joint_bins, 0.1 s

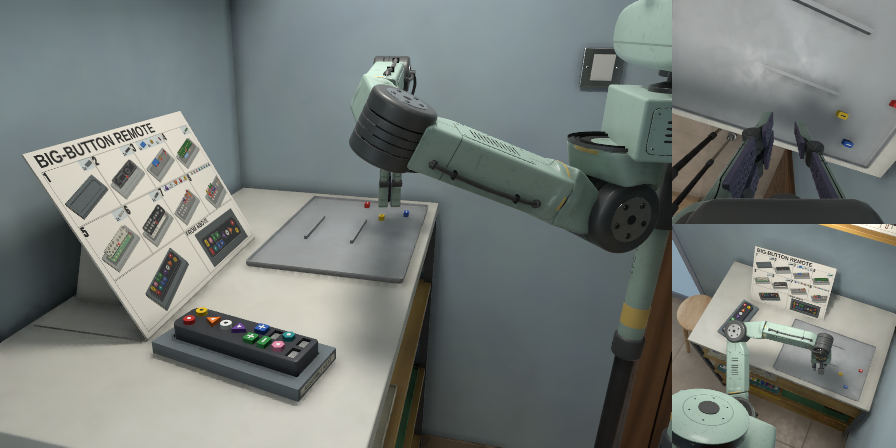R joints -29 110 76 113 -114 -95 -105, 586 -220 95, 0 1 -100, 31 -95 -1, 27. Torso joints 597. Camera 444 845 419, 22 -92 -34, -97 -23 0

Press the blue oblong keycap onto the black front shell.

142 128 131 120 129 128 133 58 128
